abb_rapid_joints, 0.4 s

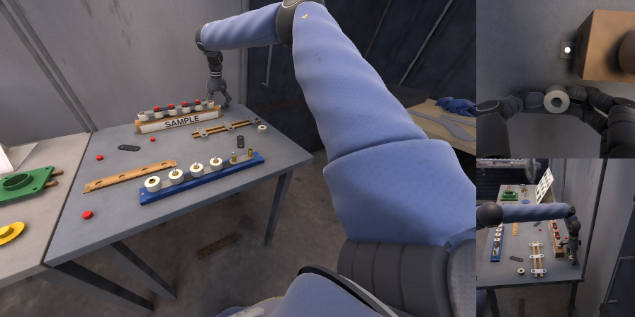R joints 119 22 -134 59 -73 38 33, 1005 -326 4, 5 1 -100, -1 100 1, 33, tips 0 -30 158, 15 27 160, -15 25 160. Torso joints 408. Base. Camera 134 -41 384, 69 -33 -64, -43 -90 0
MoveAbsJ [118.9,21.5,-133.9,58.8,-73.0,37.6,32.9], vmax, fine, tool0;
g_MoveTo 33.3;
Set_thumb [0.0,-29.6,158.5];
Set_index [15.2,27.3,159.9];
Set_middle [-15.2,25.1,159.6];
Set_torso [408.3];
Set_base [0.0,0.0,0.0];

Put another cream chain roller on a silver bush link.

MoveAbsJ [119.5,21.2,-134.1,58.0,-73.8,38.3,32.1], vmax, fine, tool0;
g_MoveTo 16.1;
Set_thumb [0.0,-24.7,156.7];
Set_index [15.2,23.0,157.9];
Set_middle [-15.2,21.9,158.1];
Set_base [0.1,0.1,0.0];
